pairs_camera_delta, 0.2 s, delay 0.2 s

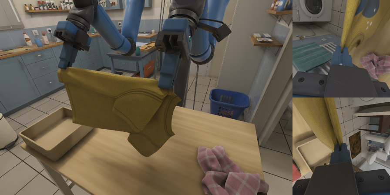R -257 -100 448, -26 96 -7, -38 -17 -91, 4. L 44 -30 310, -26 96 -7, 38 17 91, 4. Base. Camera 1284, -5 -85 -53

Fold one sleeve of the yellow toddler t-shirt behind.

R: position x=+0 y=+0 z=+0 rotation rx=-0.1 ry=+0.0 rz=+0.1 grip=-4 | L: position x=+0 y=+0 z=+0 rotation rx=-0.1 ry=+0.0 rz=+0.0 grip=-4 | base forward=+0 left=+0 turn_left=+0.0
